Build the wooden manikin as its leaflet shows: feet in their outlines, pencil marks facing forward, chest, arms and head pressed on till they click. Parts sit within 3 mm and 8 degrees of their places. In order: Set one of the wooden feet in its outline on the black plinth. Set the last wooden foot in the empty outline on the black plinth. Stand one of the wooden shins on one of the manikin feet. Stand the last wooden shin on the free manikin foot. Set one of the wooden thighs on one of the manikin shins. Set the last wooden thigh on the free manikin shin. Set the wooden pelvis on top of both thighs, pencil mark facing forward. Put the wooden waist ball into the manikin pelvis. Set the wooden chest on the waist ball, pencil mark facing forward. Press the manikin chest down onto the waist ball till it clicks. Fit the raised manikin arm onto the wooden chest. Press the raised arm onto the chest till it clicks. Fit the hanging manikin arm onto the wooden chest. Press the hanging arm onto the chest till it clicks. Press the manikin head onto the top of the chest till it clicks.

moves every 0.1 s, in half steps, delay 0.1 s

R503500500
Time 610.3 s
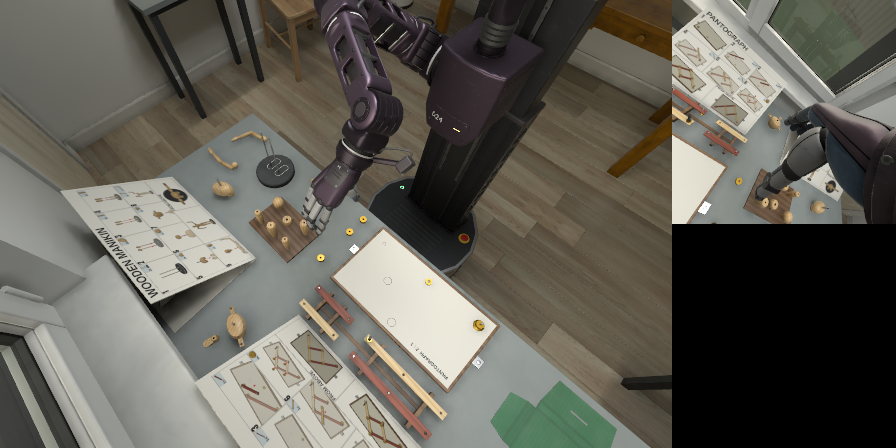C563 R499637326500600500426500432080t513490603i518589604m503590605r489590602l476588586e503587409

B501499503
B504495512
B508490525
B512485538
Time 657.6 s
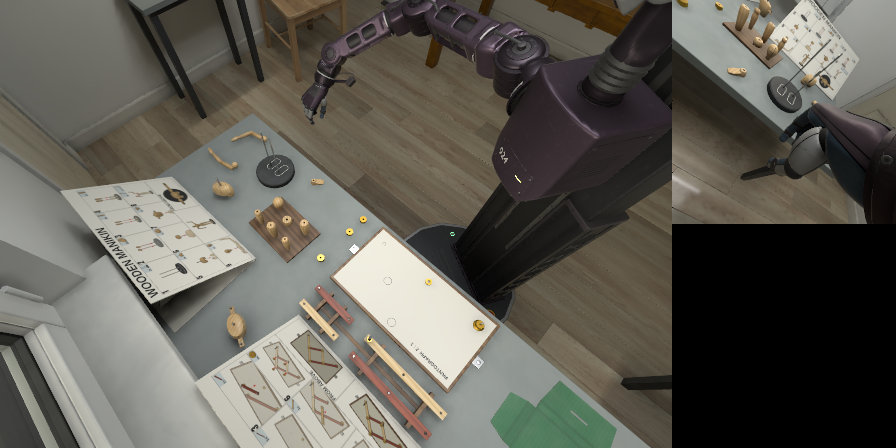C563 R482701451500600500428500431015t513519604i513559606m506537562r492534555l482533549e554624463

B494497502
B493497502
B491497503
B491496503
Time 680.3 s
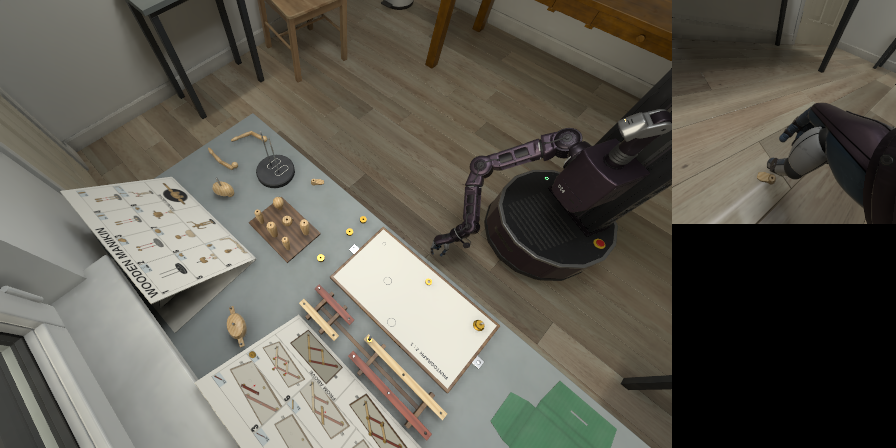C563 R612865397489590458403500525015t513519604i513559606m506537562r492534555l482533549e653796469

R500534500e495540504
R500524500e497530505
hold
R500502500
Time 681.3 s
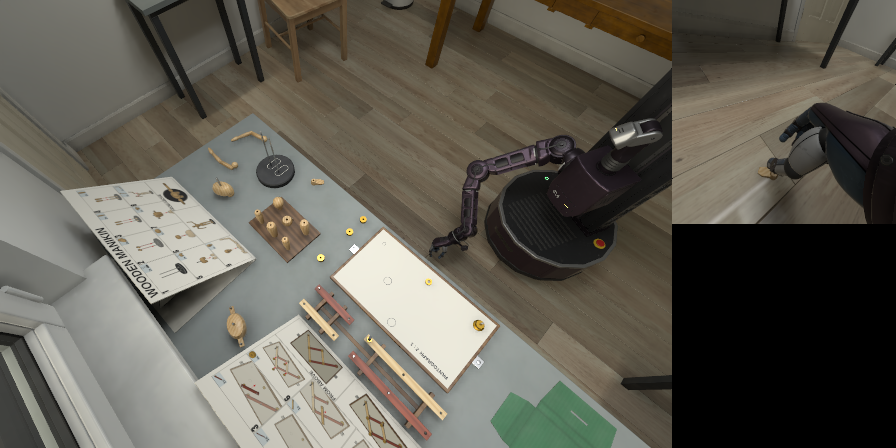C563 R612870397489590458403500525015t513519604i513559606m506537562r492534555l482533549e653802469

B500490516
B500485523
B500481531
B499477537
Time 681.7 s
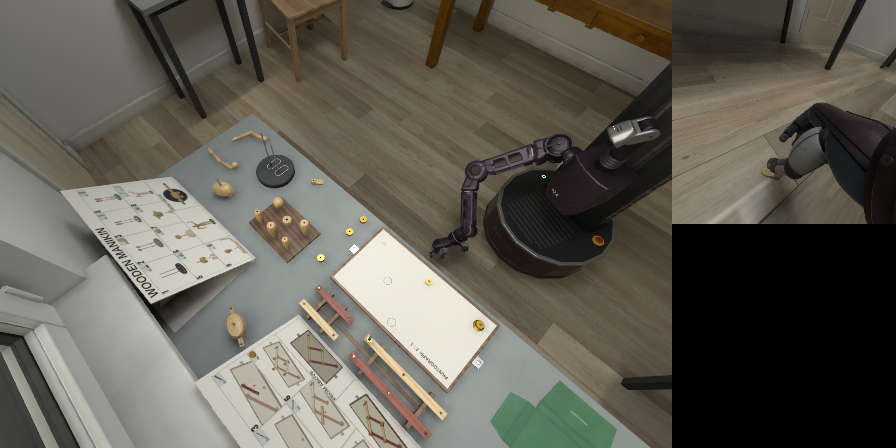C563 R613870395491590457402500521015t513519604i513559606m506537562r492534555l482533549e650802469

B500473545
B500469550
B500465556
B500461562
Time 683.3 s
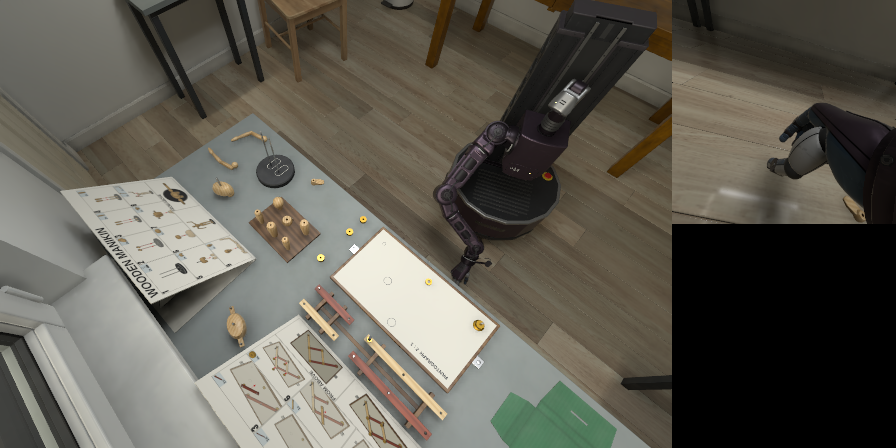C563 R639870360525590464417500444015t513519604i513559606m506537562r492534555l482533549e611802438

B502449582
B501451580
B501453576
B501455572
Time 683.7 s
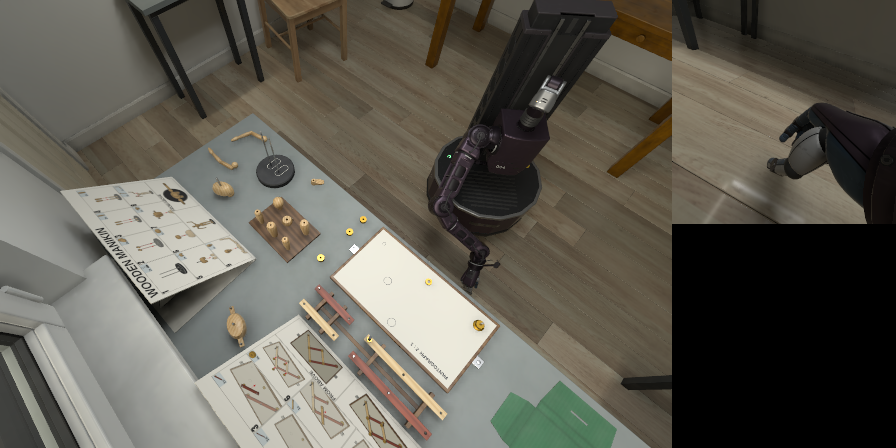C563 R651870355533590471433500425015t513519604i513559606m506537562r492534555l482533549e605802424

B501458568
B501462563
B500465557
B500469550
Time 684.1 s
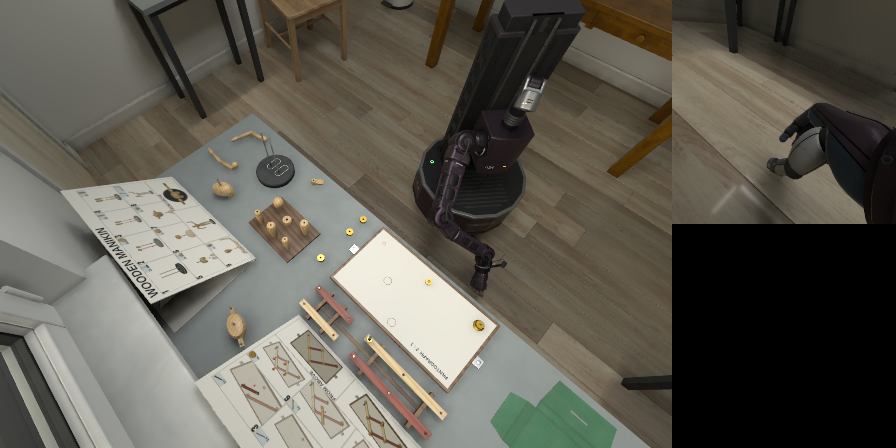C563 R662870353538590478450500414015t513519604i513559606m506537562r492534555l482533549e603802411

B500472545
B500476539
B499480532
B499485523
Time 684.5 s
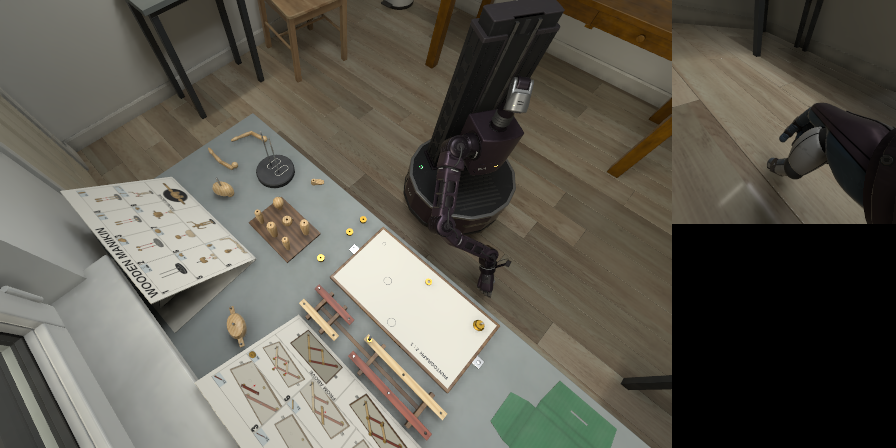C563 R669870353541590484462500408015t513519604i513559606m506537562r492534555l482533549e603802403

B500490516
B500495510
hold
hold
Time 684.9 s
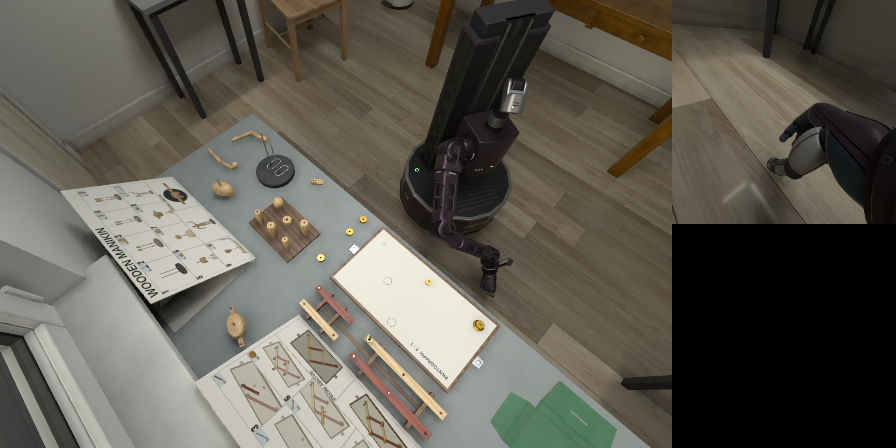C563 R672870353541590486467500406015t513519604i513559606m506537562r492534555l482533549e603802399

hold
R484498508505488503500
R465498518512474508500
R455498524516466510500
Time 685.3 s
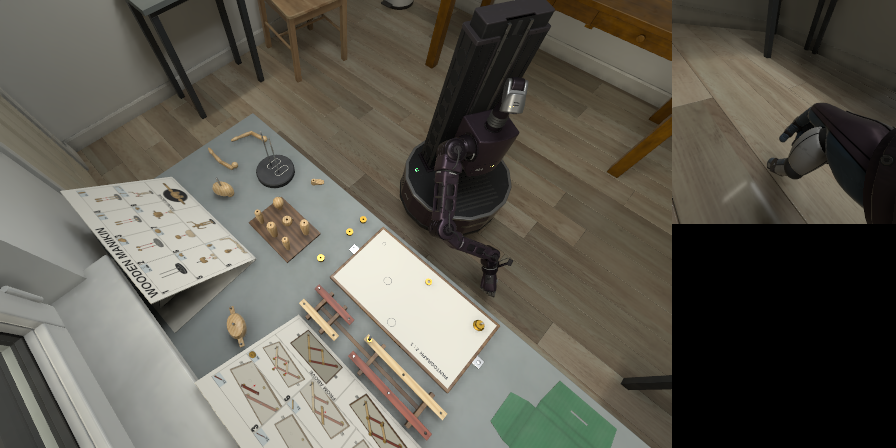C563 R670870355541591490472502404015t513519604i513559606m506537562r492534555l482533549e599800399

R455498524516464510500
R456498523516464510500
R455498524516464510500e461456490
R455500524517464512500
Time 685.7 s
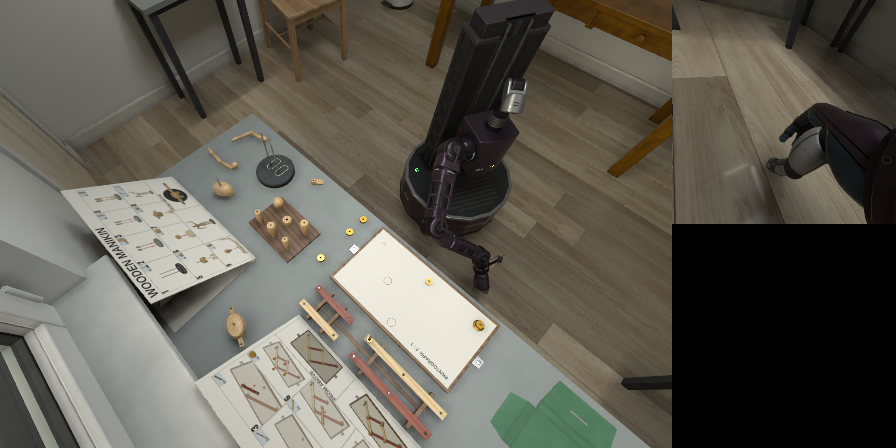C563 R661870360534594509495511401015t513519604i513559606m506537562r492534555l482533549e590793398

R455498524517464512500
R456498525517464512500
R456498525516464510500
R455500524516466510500
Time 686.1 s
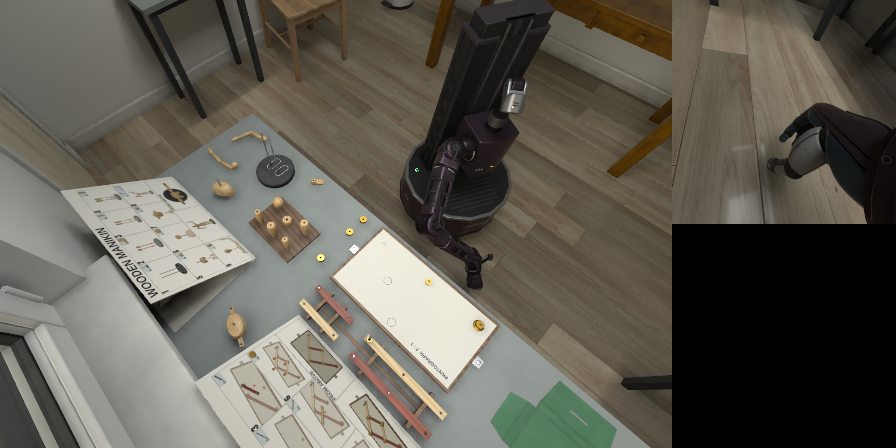C563 R652870366523594527518523404015t513519604i513559606m506537562r492534555l482533549e585784396

R456500523517466512500
R456500525517464512500e492472496
R456498525516464510500e481486505
R453500528511464504500e466502515
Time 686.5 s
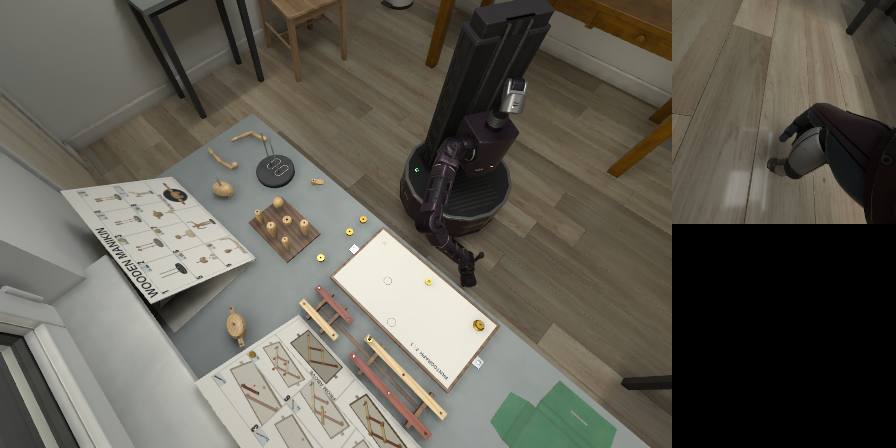C563 R644870370510591539535533413015t513519604i513559606m506537562r492534555l482533549e584779395

R453502528507462496500
R450508530504460492500
R452510529502460490500
R453514531502460490500
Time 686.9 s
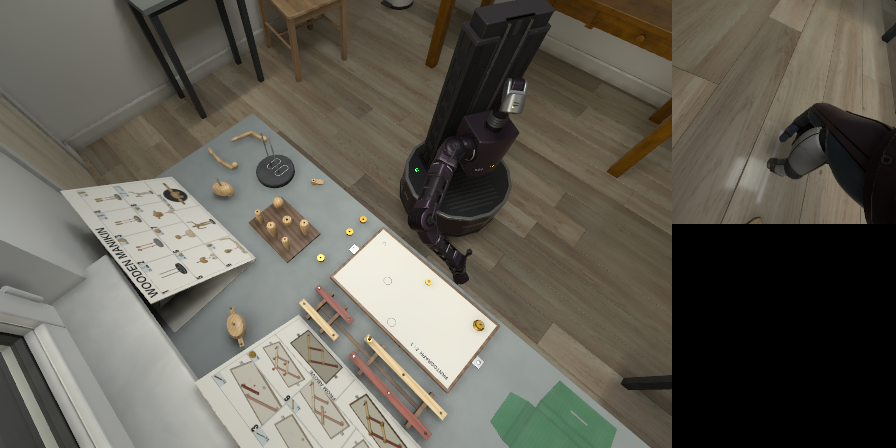C563 R634871376500589546556538426015t513519604i513559606m506537562r492534555l482533549e577780399

R454518529502460490500
R456524528502460490500
R456528525502460490500
R456532525502460490500
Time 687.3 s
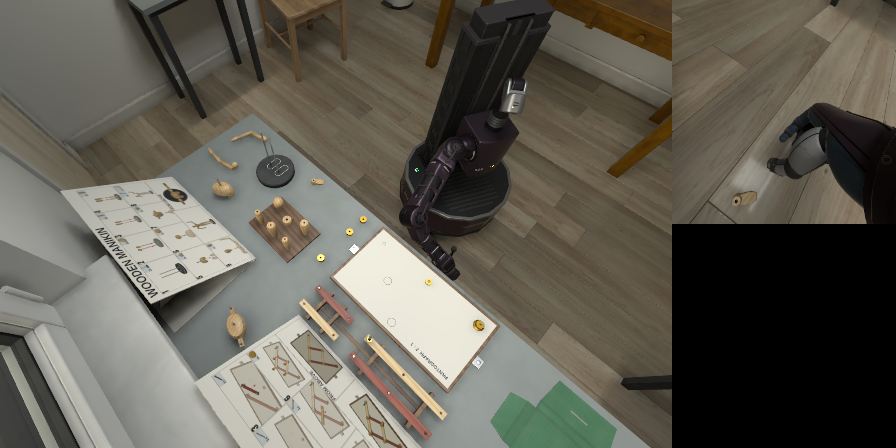C563 R625875381494588546576534445015t513519604i513559606m506537562r492534555l482533549e570784404

R459534526503462487500
R462534523499466480500
R465534521495470475500
R465532521496472473500
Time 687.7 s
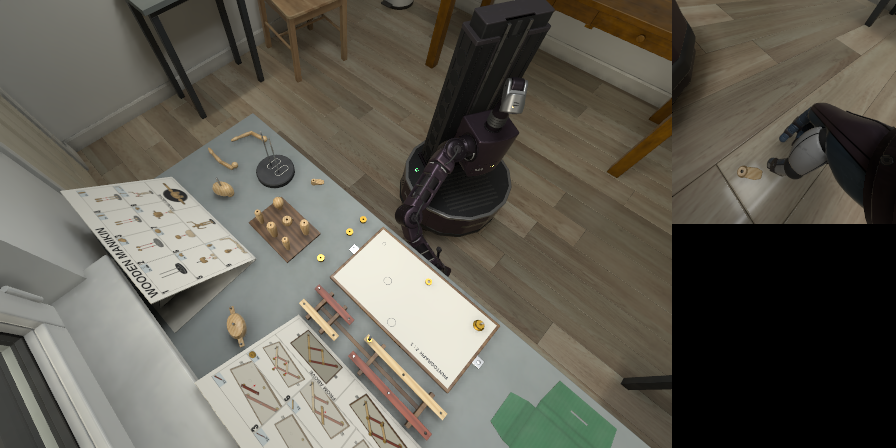C563 R617881386491589546590527466015t513519604i513559606m506537562r492534555l482533549e568791409

R465532521496472473500
R467532519494472471500
R470530517494474474500
R480518511496484483500
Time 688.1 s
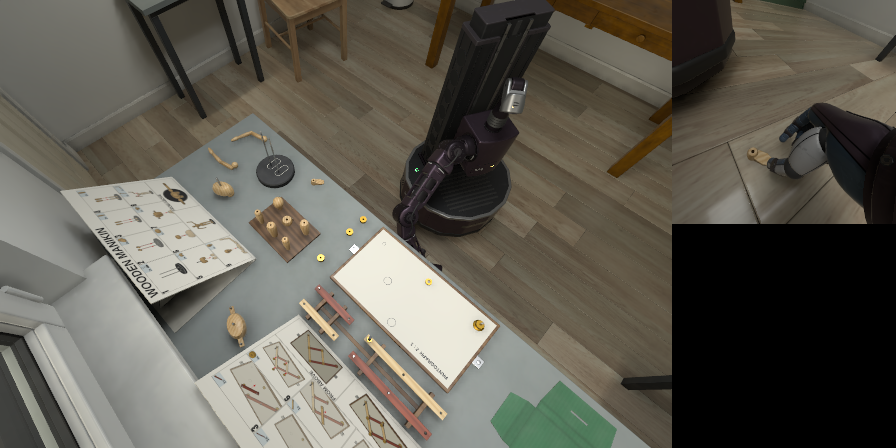C563 R610888390500591542598508484015t513519604i513559606m506537562r492534555l482533549e567800414

hold
R498500501
hold
hold
hold
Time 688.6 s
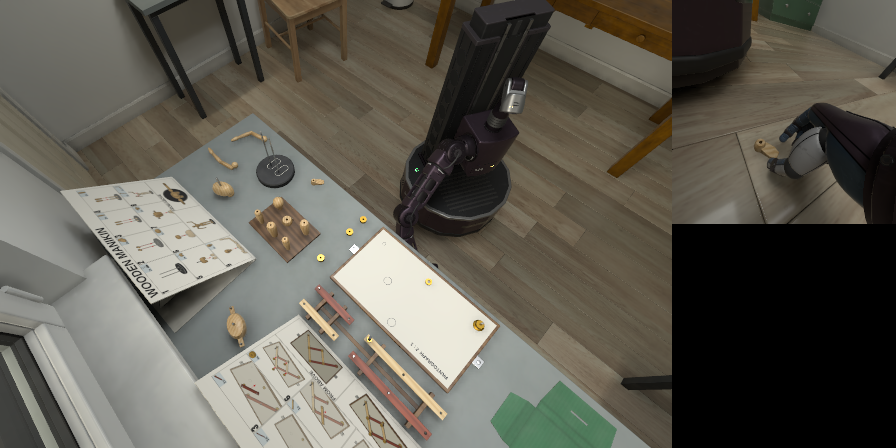C563 R608890392504591540600500491015t513519604i513559606m506537562r492534555l482533549e568803416

hold
R499498498
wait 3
R509506514500502500500
R516514526500506500500
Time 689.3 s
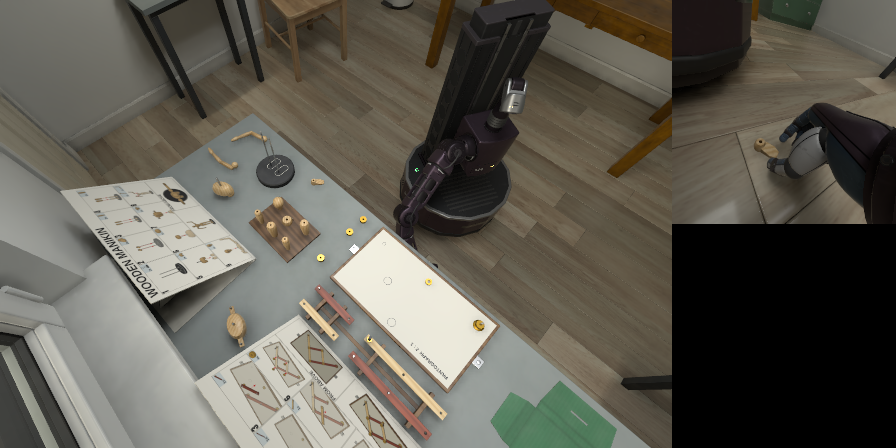C563 R607890391504591540600500491015t513519604i513559606m506537562r492534555l482533549e568803416

R517522530
R512526521500504500500
R509528514e516516500
R504524505500502500500
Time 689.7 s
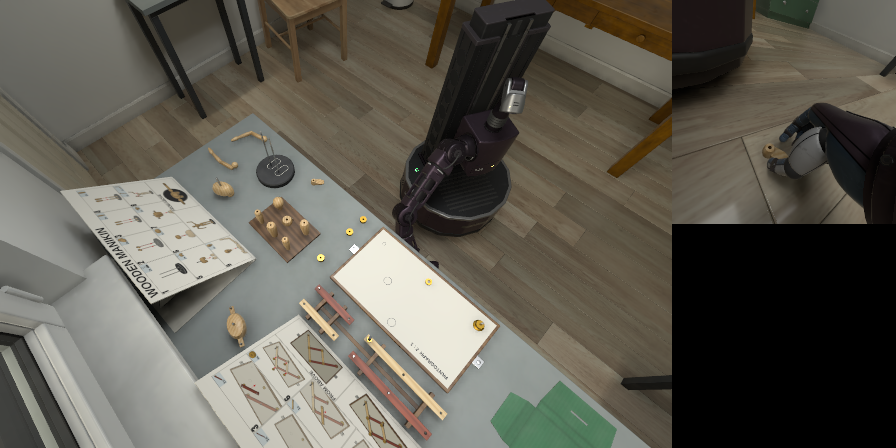C563 R610894396505591540599500488015t513519604i513559606m506537562r492534555l482533549e568805418

hold
hold
R500500500
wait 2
R500500500t500505500i500494500
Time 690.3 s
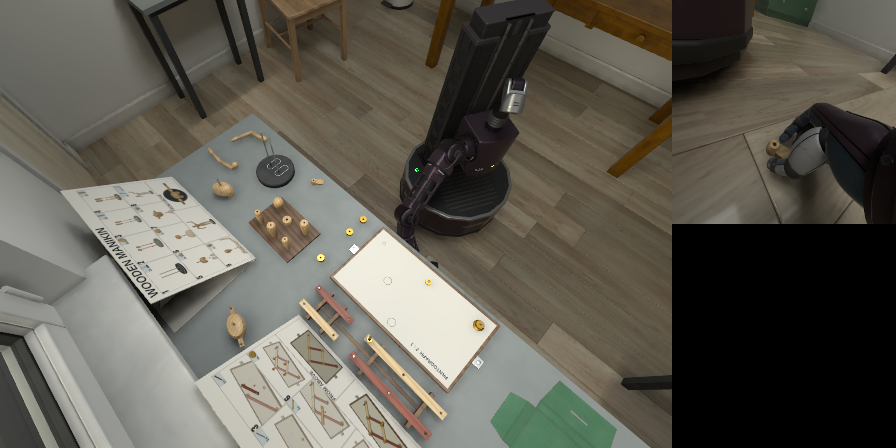C563 R611897397506591540599500487015t513519604i513559606m506537562r492534555l482533549e570807418

R500502500
Rt500505500i500494500
Rt500504500i501493500
Rt500505500i501493500
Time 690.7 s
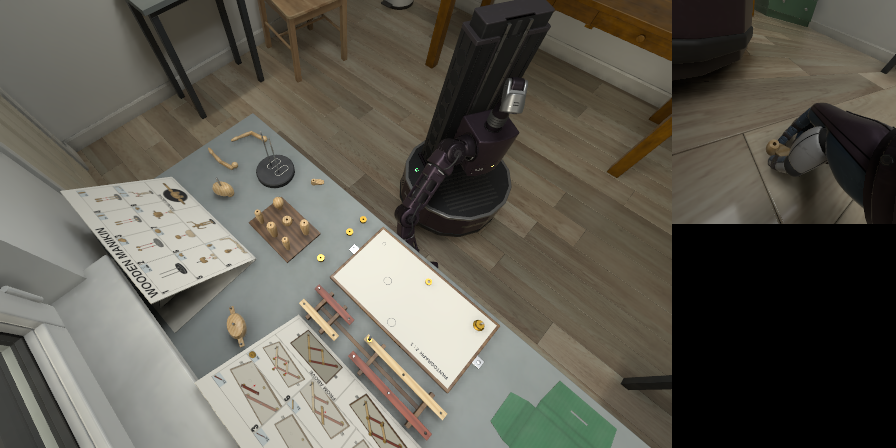C563 R610898397506591540599500487008t513523605i513552606m506537562r492534555l482533549e570807418

Rt500506500i501493500
Rt499503499i500496499
R500502503t500508498i501492497m500500499r500500499
Rt500510497i501491496m500500497r500500497l500500498
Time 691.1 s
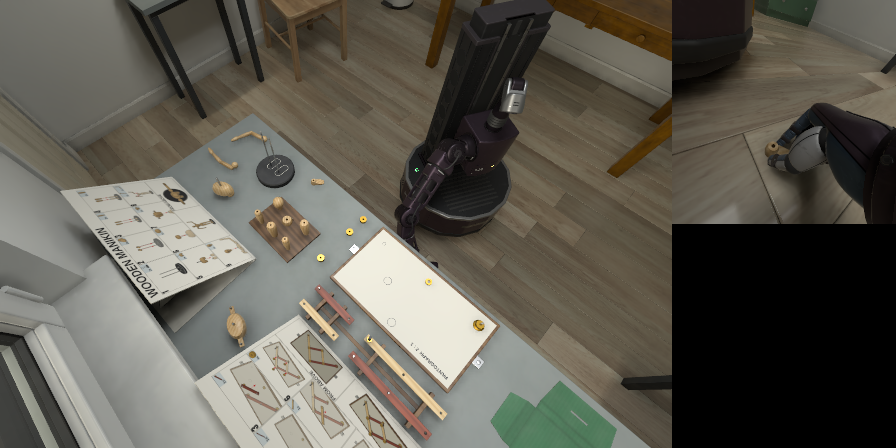C563 R610897397505591540599500487006t513523605i513549606m506537562r492534555l482533549e570807418

Rt500511497i502491497
R501500502m500500497l501500498
R501498502m500500497r500500498l501501498
Rr500500498
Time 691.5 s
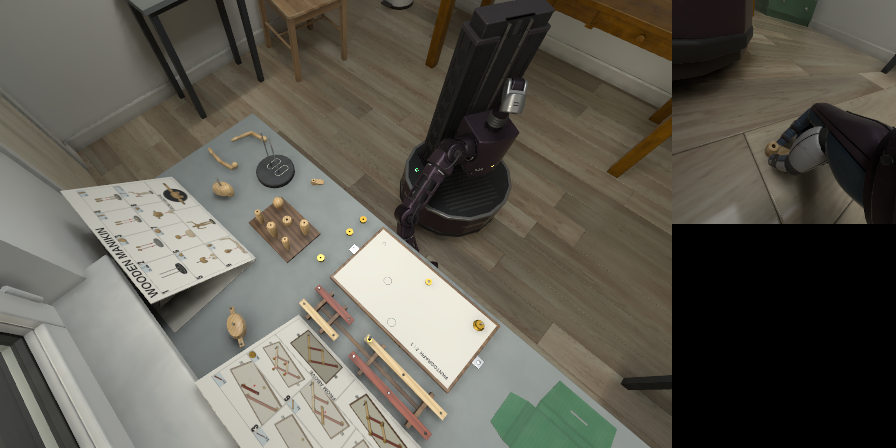C563 R610898397505591540599500487006t513524605i514549606m506537558r492534553l482533547e570807418

R500496500t501507499i501493498m500500497r500500498l500500498
R500494500i500493498m500500499r500501498l500500499
R500490500r500501499
R500486500m500500501
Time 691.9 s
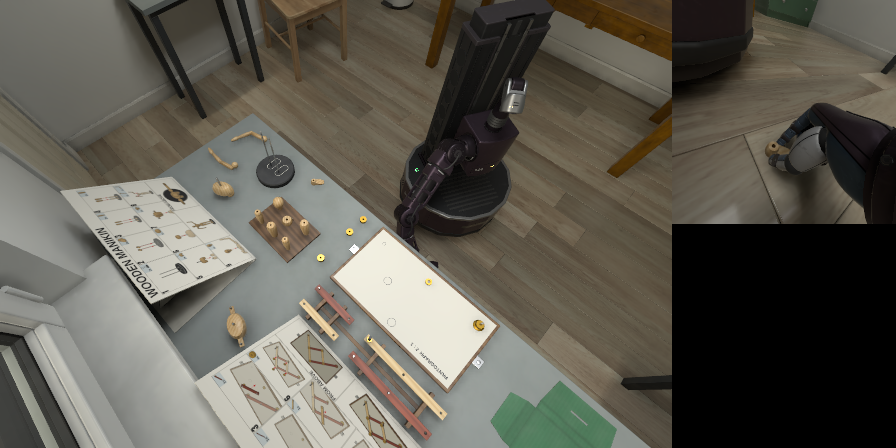C563 R611897397506591540599500487006t513524605i513549606m506537556r492534550l482534545e569806418

R500478500
R500472500
R500464500
R498456501
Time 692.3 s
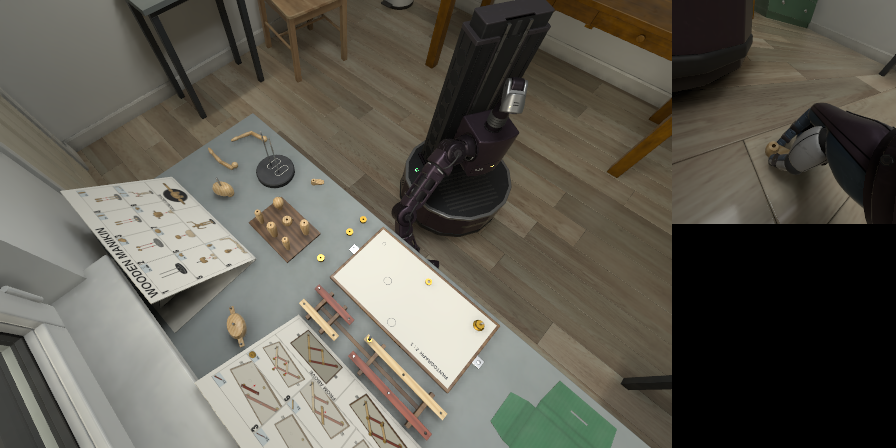C563 R611892397505591540599500487006t513524605i513549606m506537557r492534550l482534545e566804418

R500454500
R500456500
R500468500
R500482500
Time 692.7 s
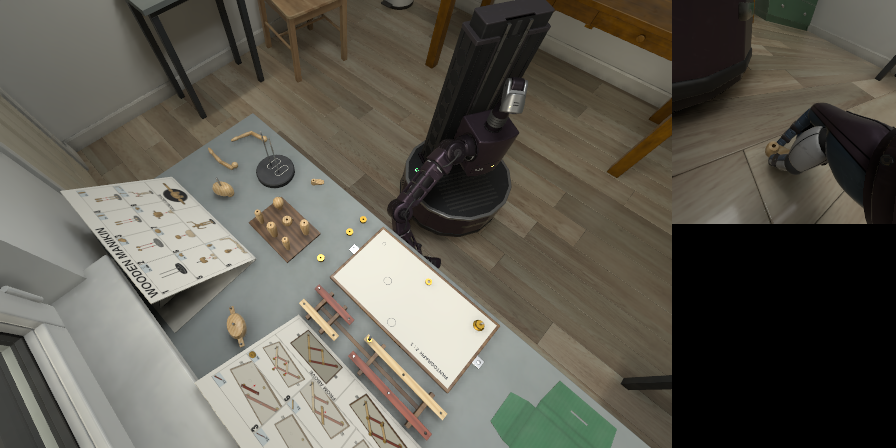C563 R610884397505591540599500487006t513524605i513549606m506537557r492534550l482534545e561798418

hold
hold
hold
R503482485500512500500
R505464468500524500500
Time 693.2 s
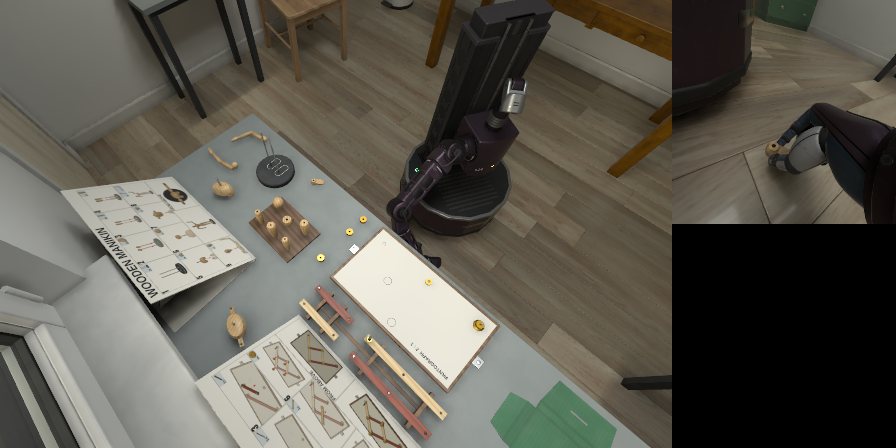C563 R610883397506591540599500487006t513524605i513549606m506537557r492534550l482534545e560796418

R508448452500534500500e483466495
R508442447500538500500
R509436444500540500500
R509436444500540500500
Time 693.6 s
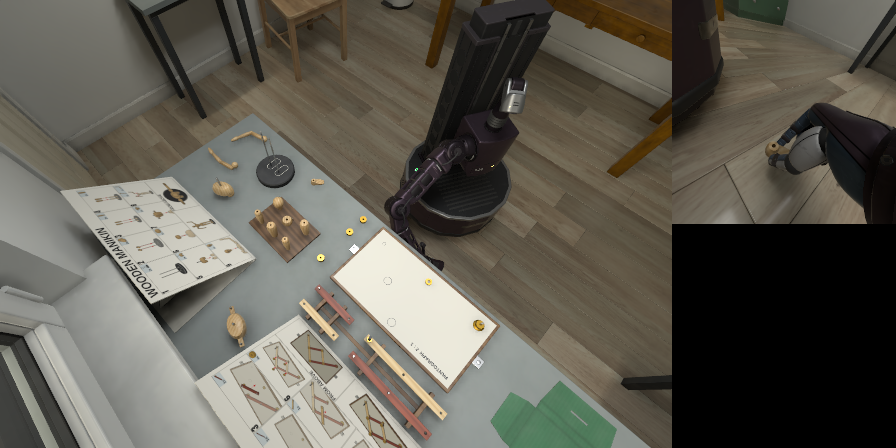C563 R612874389513591539595500467006t513524605i513549606m506537557r492534550l482534545e557790418

R509436444500542500500
R510438446500542500500
R509436444500540500500
R510436446500540500500
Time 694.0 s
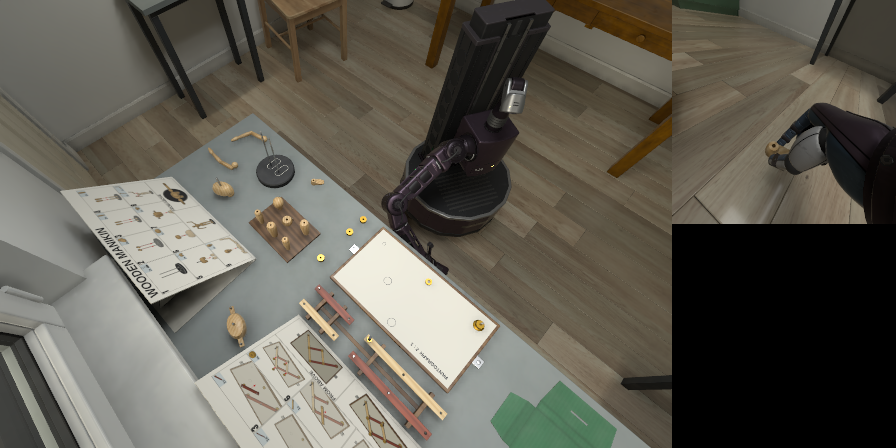C563 R614862378523591534582500442006t513524605i513549606m506537557r492534550l482534545e553783419

R510436446500540500500
R510438446500542500500
R510438446500542500500e500458490
R510436446499542498500e505454483
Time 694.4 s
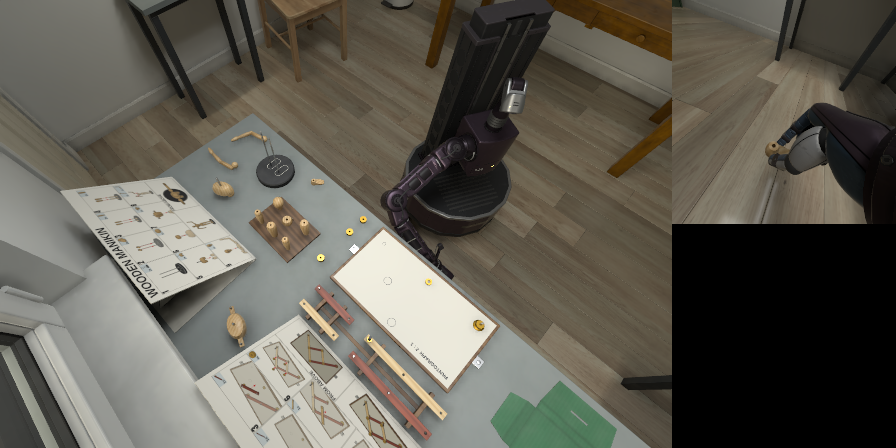C563 R616849366532591526563501422006t513524605i513549606m506537557r492534550l482534545e552777418

R511436447499540498500e506456485
R511436447500540500500
R513436446501542502500
R511438444501542502500
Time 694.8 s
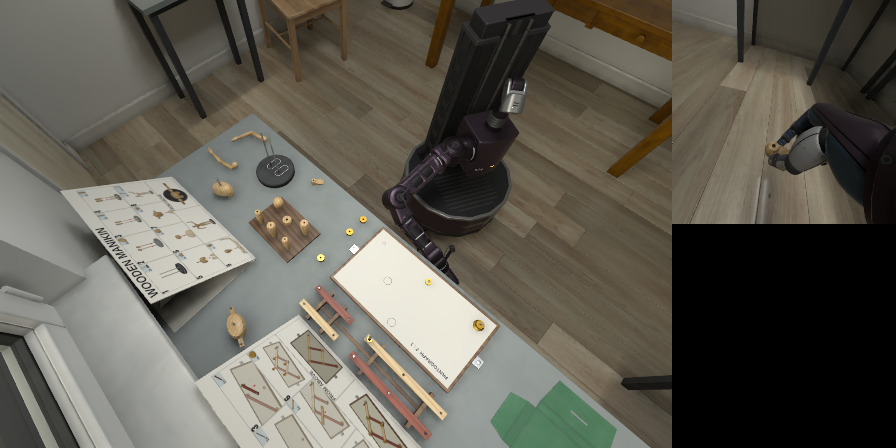C563 R618835354538591515536500407006t513524605i513549606m506537557r492534550l482534545e554766414

R510438446500542500500
R510436446499542498500
R510436446499542498500
R513434443500542500500
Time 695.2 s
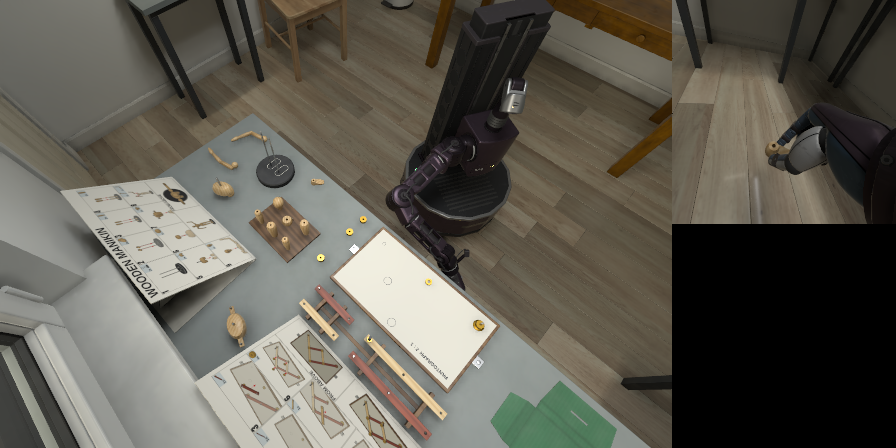C563 R620823343541591504508500400006t513524605i513549606m506537557r492534550l482534545e557763411

R511436444500542500500
R513436446500542500500
R513436446498542501500e543468467
R514436447498540501500e546466468
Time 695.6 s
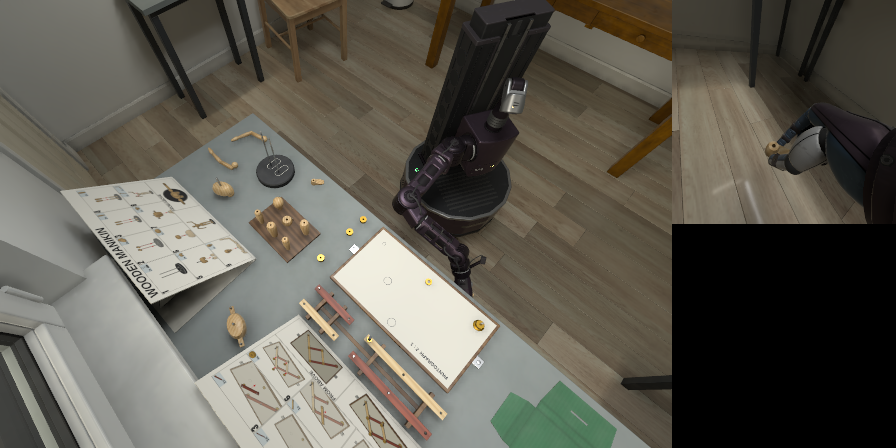C563 R622812332541591494483501401006t513524605i513549606m506537557r492534550l482534545e562760407

R511436447498540501500
R511438447500540500500
R512446454500536500500
R511454463500530500500
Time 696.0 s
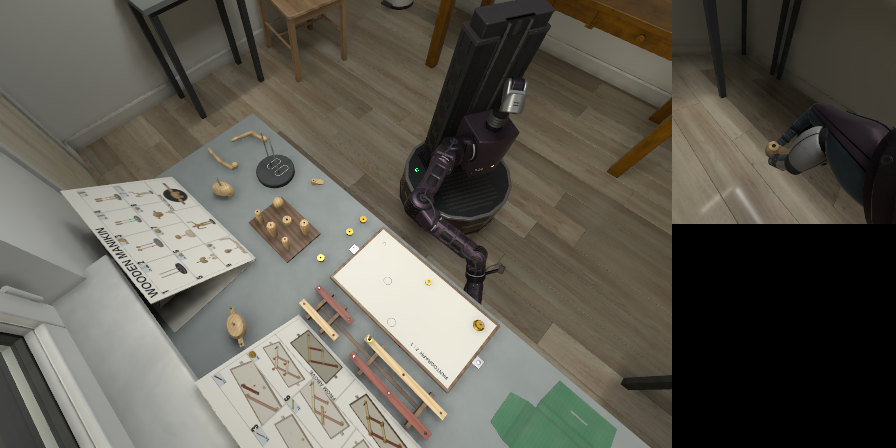C563 R625798320537591482454501411006t513524605i513549606m506537557r492534550l482534545e574753399

R507470477498518501500
hold
hold
hold
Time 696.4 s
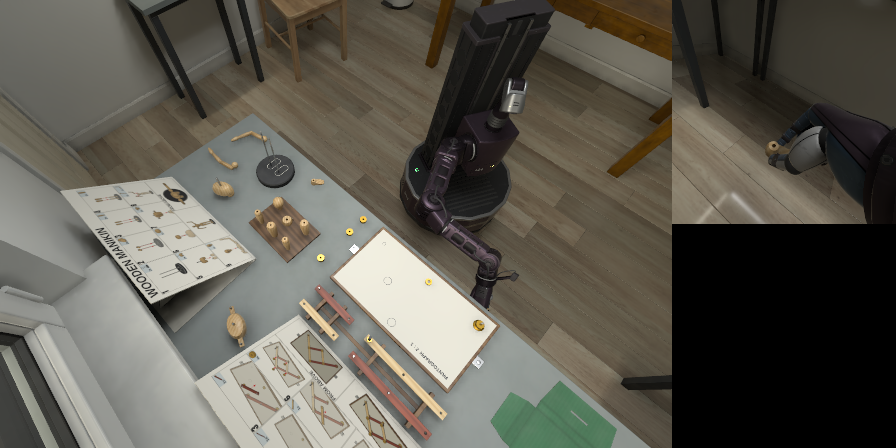C563 R626794316535591478445501417006t513524605i513549606m506537557r492534550l482534545e578752397

hold
R501496502
R501490502e500488500
R501482502e502480499
R501474502e500472500
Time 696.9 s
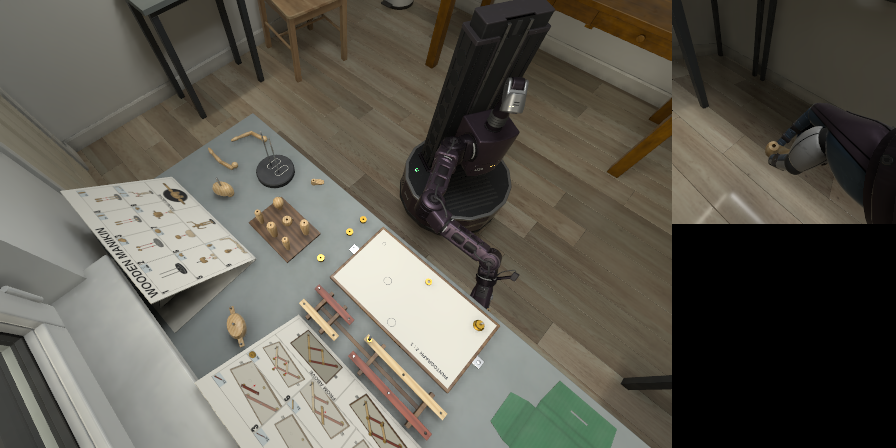C563 R626793316534591478445500417006t513524605i513549606m506537557r492534550l482534545e578751397

R501468502e500470500
R501460502e500462500
R500454500e500458500
R500446500e500454500
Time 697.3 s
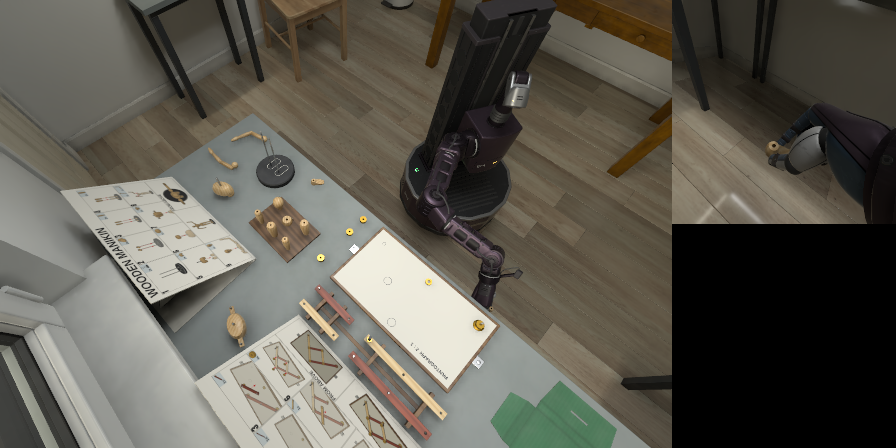C563 R626786316534591478445500417006t513524605i513549606m506537557r492534550l482534545e578745397

R500442503e500452500
R500448503e500456500
R501458502e500460500
R500462500e502462499
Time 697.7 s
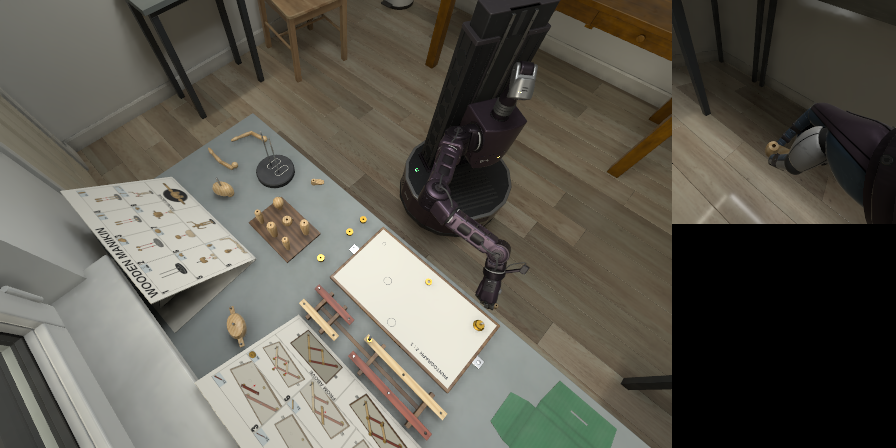C563 R625776316534591478445500417006t513524605i513549606m506537557r492534550l482534545e578735397

R501460502e502462499
R501462502e500466500
R501464502e500466500
R501466502e499466498
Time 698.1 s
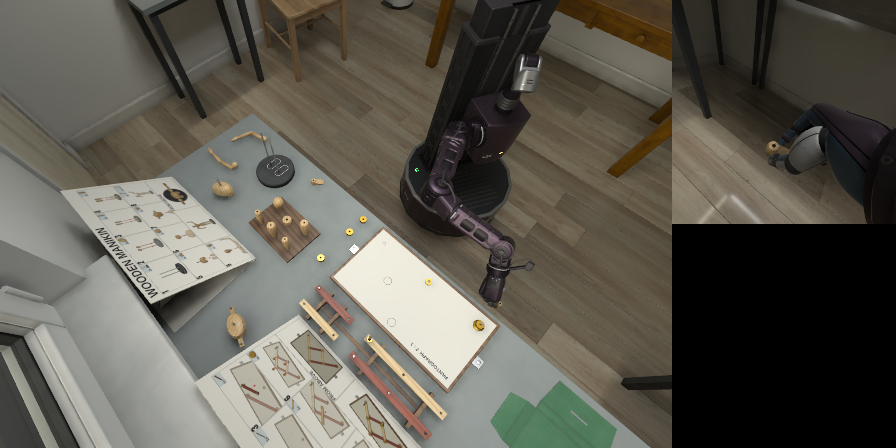C563 R626769316534591478445500417006t513524605i513549606m506537557r492534550l482534545e578728397

R501458502e500460500
R500460503e500464497
R500456500e500460500
R500460500e500460500
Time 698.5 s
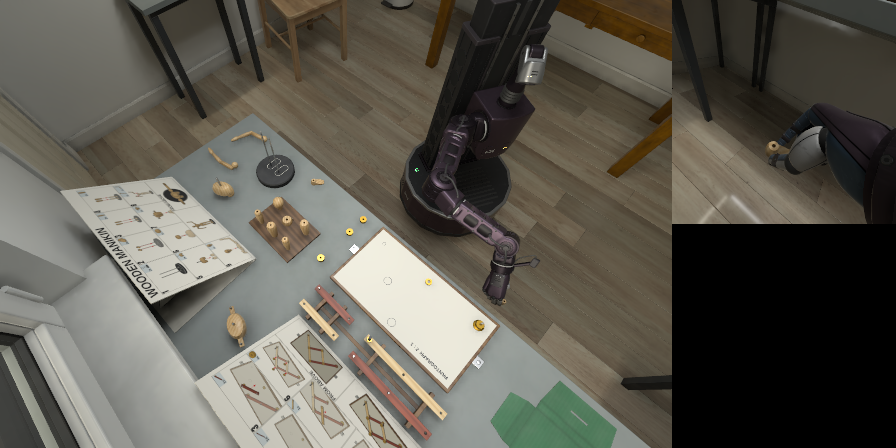C563 R626761316534591478445500417006t513524605i513549606m506537557r492534550l482534545e578721397

R501458502500500500500e502458499
R500458503e499458498
R501452502e500456500
R501454502e500458500
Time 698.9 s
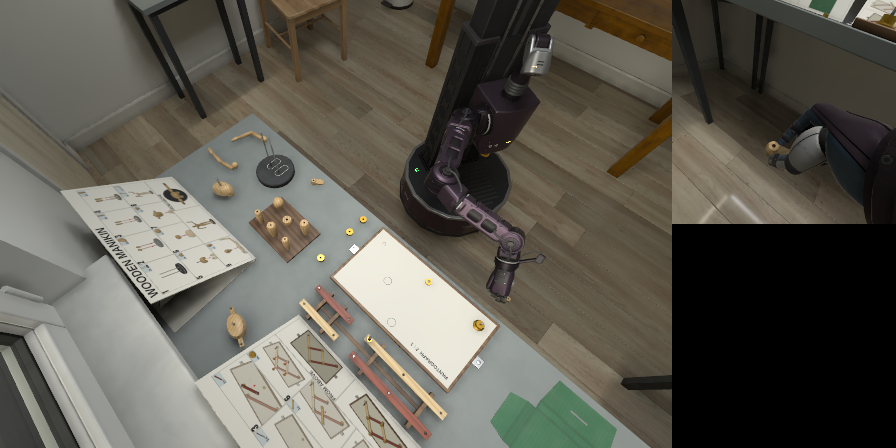C563 R625752316534591478445500417006t513524605i513549606m506537557r492534550l482534545e578710397

R501456502e500460500
R501460502e500462500
R501462502e500462500
R501460502e500462500
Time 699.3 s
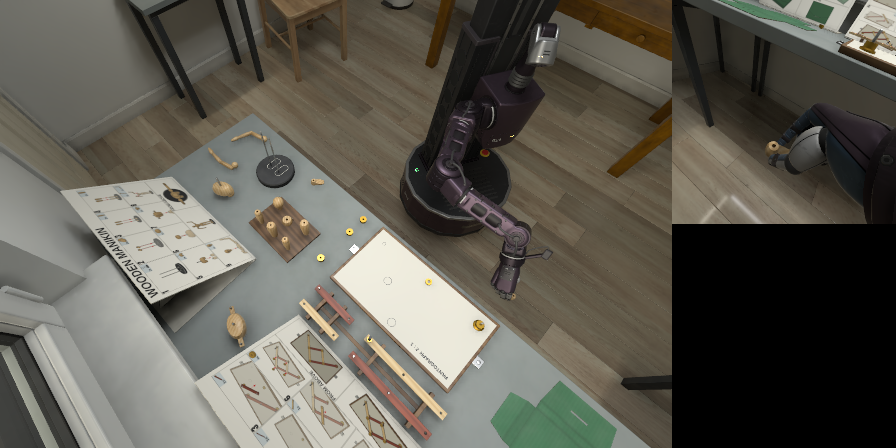C563 R626745316534591478445500417006t513524605i513549606m506537557r492534550l482534545e578704397

R501460502e500462500
R500460503e497462500
R500458503e499460498
R501450502e500454500
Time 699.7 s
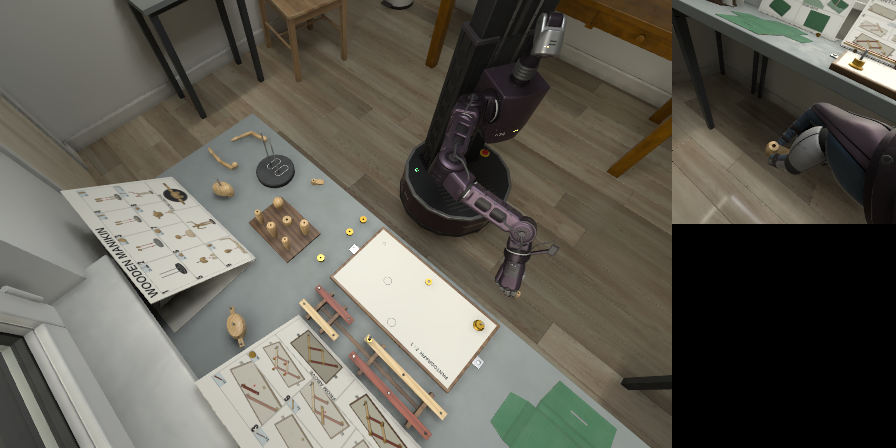C563 R626737316534591478445500417006t513524605i513549606m506537557r492534550l482534545e578697397

R501454502e502456499
R501458502e500458500
R501456502e500458500
R501456502e500460500
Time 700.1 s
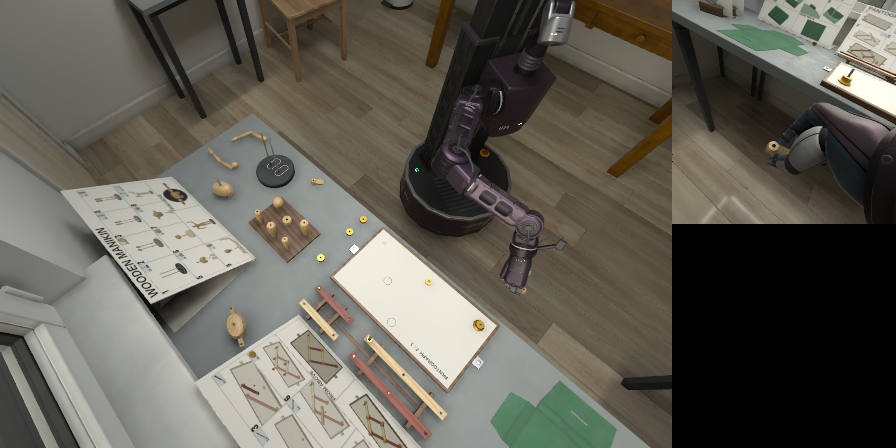C563 R626729316534591478445500417006t513524605i513549606m506537557r492534550l482534545e578688397

R501458502e500462500
R500460503e497462500
R501458502e500458500
R501458502e500458500
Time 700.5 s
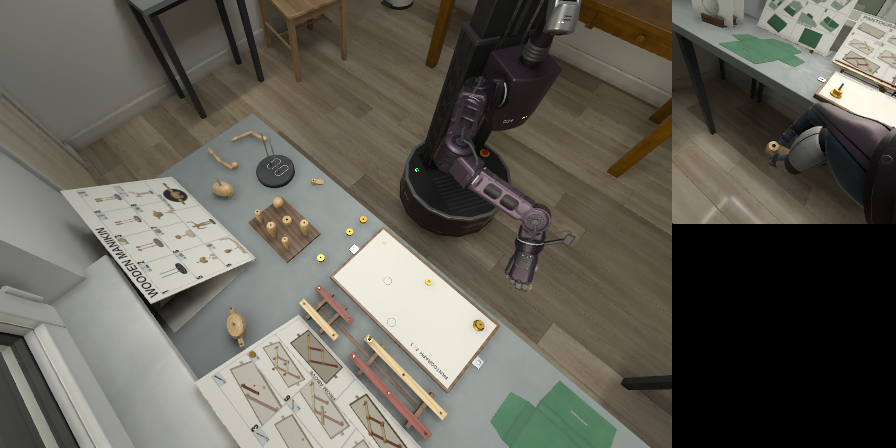C563 R626721316534591478445501417006t513524605i513549606m506537557r492534550l482534545e578680397

R501456502e500460500
R500456503e497460500
R501454502e500456500
R501454502e500456500
